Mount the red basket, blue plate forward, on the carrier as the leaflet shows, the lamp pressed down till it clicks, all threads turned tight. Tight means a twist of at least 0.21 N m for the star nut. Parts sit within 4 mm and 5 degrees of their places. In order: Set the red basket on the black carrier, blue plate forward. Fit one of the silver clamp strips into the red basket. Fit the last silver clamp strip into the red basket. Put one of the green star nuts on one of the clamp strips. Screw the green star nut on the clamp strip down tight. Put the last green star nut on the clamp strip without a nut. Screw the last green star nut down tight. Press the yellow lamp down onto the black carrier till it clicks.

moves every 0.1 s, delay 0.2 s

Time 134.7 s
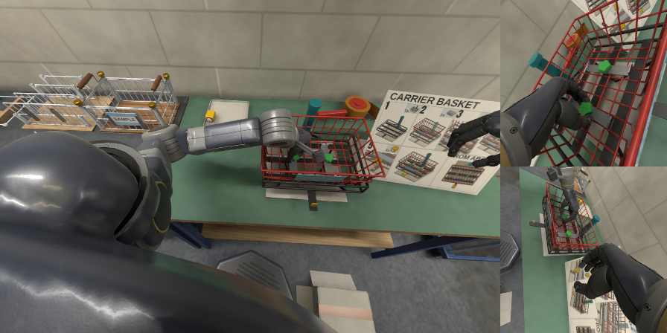C558 R622586313500600500426500567030t515524624i521570625m504569625r487570622l473572609e628570232 L539627342500600500433500426024t514474625i525436626m506433626r490460566l479461559e446599331 E528558

L499499500500502500500t504473489i498512495m500514494r500500497
L499499500500510500500t504471489i498513496m500515494r500500497l501499497e492493502
L499499499500519500500t503473490i497512496m499514494r500500497
L499499499500523500500r500500497
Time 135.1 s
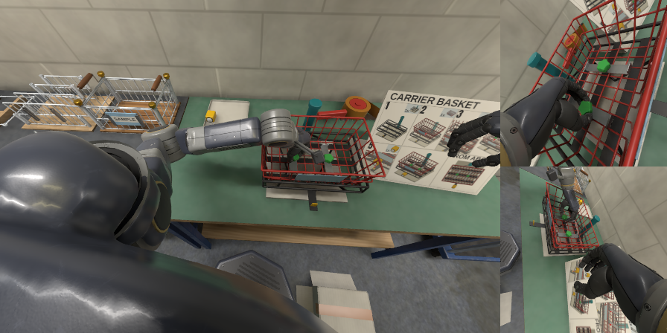C558 R622586313500600500426500567030t515524624i521570625m504569625r487570622l473572609e628570232 L539628342500600500428500431022t516472624i525435625m506434625r490460562l479461556e444598331 E528558

L500499499500524500500t501470488i497515495m500515494r500500497l500500498
L500499499500524500500t500466485i498517494m500516493l500500498
L500499498500523499500t499462482i498519493m500518492r500499498
L500499498500523499500r500499498l500499498
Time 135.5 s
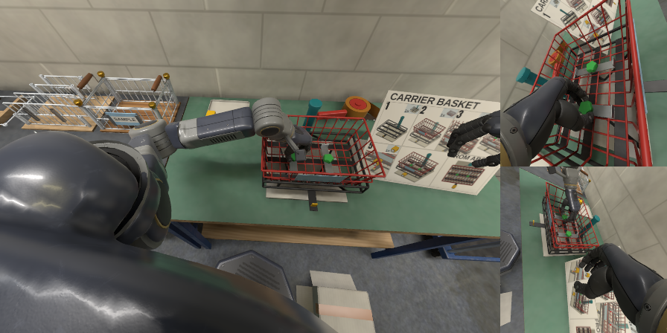C558 R622586313500600500426500567030t515524624i521570625m504569625r487570622l473572609e628570232 L539628342499600500408499460022t520472624i523434625m505435625r490460559l479460553e439595331 E528558

L500499499500524500500t497463482
L500499499500524500500r499499499e501490506
L500499499500524500500
L500499499500524500500t496463482r499498499l500499500
